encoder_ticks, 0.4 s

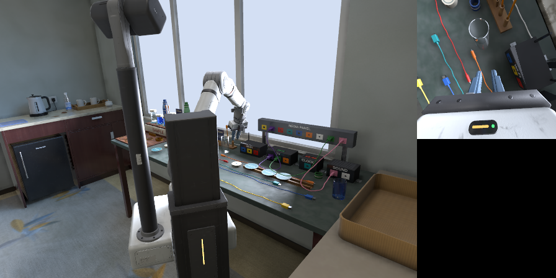R joints 39 42 81 24 46 -67, 630 -377 141, 37 8 -93, 22 -98 1, 22. Torso joints 430. Base. Camera -815 88 615, 93 -19 -30, -22 -97 -6
2491,2522,2965,2320,2572,1290,22,430,0,0,2048

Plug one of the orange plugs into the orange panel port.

2431,2581,2875,2334,2649,1170,22,430,0,0,2048
